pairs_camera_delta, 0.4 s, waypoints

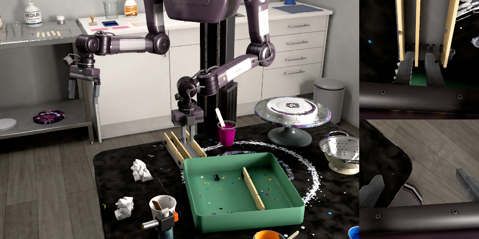R -372 -83 1622, -11 97 19, -86 -19 48, 110. L 31 75 1582, 3 91 41, 96 -14 24, 18. Base. Camera 819, -2 -91 -41

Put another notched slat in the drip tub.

R: position x=+0 y=+0 z=+0 | L: position x=-57 y=-24 z=+57 rotation rx=+0.2 ry=-2.2 rz=-0.8 | base forward=+0 left=+0 turn_left=+0.0
